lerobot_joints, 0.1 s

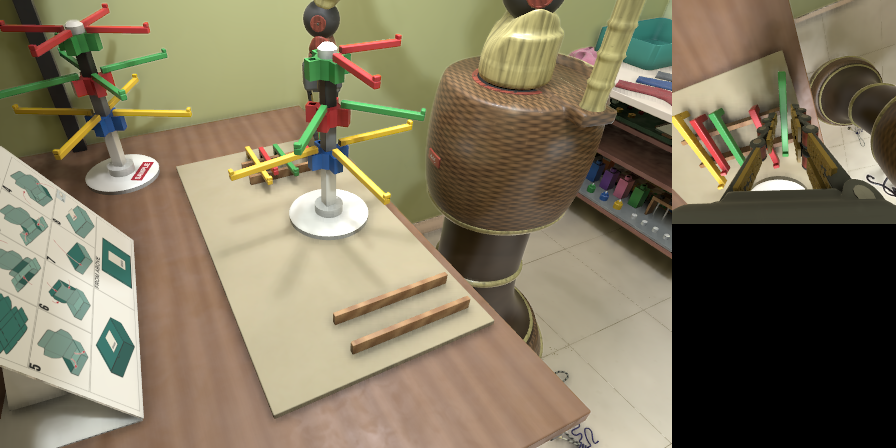R joints 22 22 31 111 2 16 -109, 444 -168 75, 1 1 -100, -100 9 0, 22. Torso joints 261. Base. Camera 685 897 634, -20 -76 -62, -97 25 0
{"j1.pos": 22.5, "j2.pos": 22.1, "j3.pos": 31.1, "j4.pos": 110.8, "j5.pos": 1.8, "j6.pos": 15.6, "j7.pos": -108.9, "grip.pos": 17, "t1.pos": 261.3, "forward.pos": 0.0, "left.pos": 0.0, "turn_left.pos": 0.0}

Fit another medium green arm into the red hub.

{"j1.pos": 22.1, "j2.pos": 23.8, "j3.pos": 32.1, "j4.pos": 109.9, "j5.pos": 0.1, "j6.pos": 13.6, "j7.pos": -106.9, "grip.pos": 0, "t1.pos": 261.3, "forward.pos": 0.0, "left.pos": 0.0, "turn_left.pos": 0.0}
